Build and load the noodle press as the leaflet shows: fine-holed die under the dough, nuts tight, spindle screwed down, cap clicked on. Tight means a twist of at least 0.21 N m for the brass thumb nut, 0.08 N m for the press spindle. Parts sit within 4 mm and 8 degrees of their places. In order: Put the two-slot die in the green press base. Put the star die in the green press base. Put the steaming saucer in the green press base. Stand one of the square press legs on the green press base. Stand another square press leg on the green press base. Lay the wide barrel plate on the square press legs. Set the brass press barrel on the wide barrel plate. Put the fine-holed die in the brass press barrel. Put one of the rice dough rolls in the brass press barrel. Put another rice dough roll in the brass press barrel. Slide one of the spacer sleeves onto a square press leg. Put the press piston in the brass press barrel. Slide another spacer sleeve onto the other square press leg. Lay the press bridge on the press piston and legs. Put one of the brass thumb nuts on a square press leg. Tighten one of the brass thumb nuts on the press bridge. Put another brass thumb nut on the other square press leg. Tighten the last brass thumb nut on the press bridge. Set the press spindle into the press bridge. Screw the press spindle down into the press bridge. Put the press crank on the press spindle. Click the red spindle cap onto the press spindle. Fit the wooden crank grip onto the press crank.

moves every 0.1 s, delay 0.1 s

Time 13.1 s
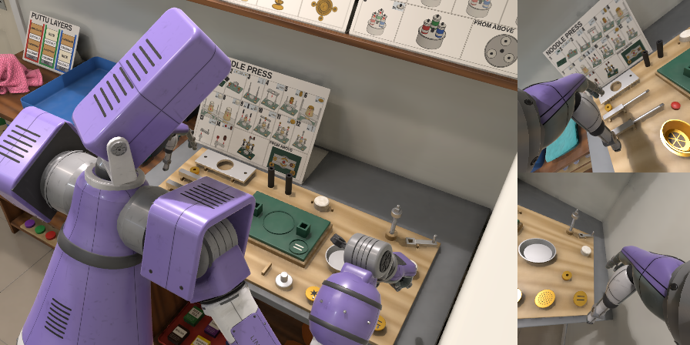C541 R573738426500600500582500557067t515491624i515603625m506544575r490540566e518726357 L449736539500600500443500418096t515509624i524400625m506397625r490459566e372725500

R500544500t500511500i500487496 L505499499501526500500t500487500i500512500m500512500
R500549500t500510494i500489491 L505499499501524500500t500488500i500511500m500512500
R499547500t500511488i500488484 L504500500500518500500t500488500i500511500m500512500
R499537500t500510484i499496492 L502500500500509500500t500489500i500504500m500511500
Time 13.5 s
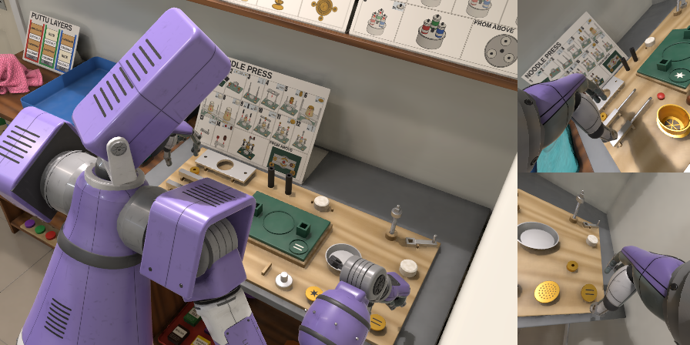C541 R573756426500600500583500556043t515506622i516585619m506544575r490540566e509730357 L451736538500600501419500441064t515494624i524417626m506413625r490459566e369721501

R500525500t500505491i500497493 Lt500495500i500504500m500505500
R500513500t499502498i500498498 Lt500497500m500504500
Rt500504501i501494497m500500498r500500498 Lm500501500
Rt500501499i500499500m500500499r500499500 Lt500490499i499505499m500506499r500500498
